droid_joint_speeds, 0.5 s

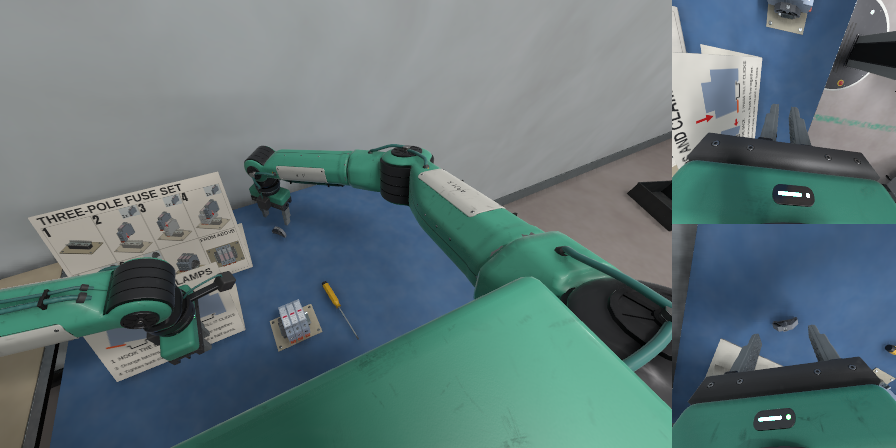R joints 72 14 -89 58 -103 78 -86, 714 -80 84, -1 0 -100, -75 -66 0, 70. L joints 83 43 -103 135 74 -82 5, 370 143 184, -1 0 -100, -100 -2 1, 16. Torso joints 738. Base. Camera 127 -30 724, 58 -26 -77, -40 -92 0

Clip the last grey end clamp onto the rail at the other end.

[-0.14, -0.09, -0.05, -0.22, -0.04, -0.16, -0.11, 0.36, 0.00, 0.00, 0.00, 0.00, 0.00, 0.00, 0.00, 0.85, 0.000, 0.000, 0.000, 0.000]
